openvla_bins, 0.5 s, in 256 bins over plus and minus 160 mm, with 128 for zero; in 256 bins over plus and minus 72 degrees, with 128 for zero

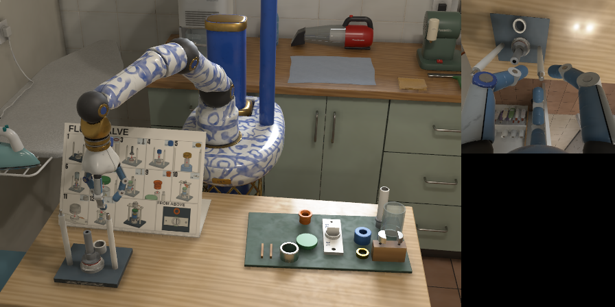R -311 113 1549, 2 88 48, 83 25 -49, 34, tips 0 -25 146, 22 12 147, -22 13 147. Base. Camera 1102, -1 -86 -51

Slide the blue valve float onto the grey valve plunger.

221 138 148 128 113 119 71 128 126 128 129 129 128 127 129 128 128 128 128
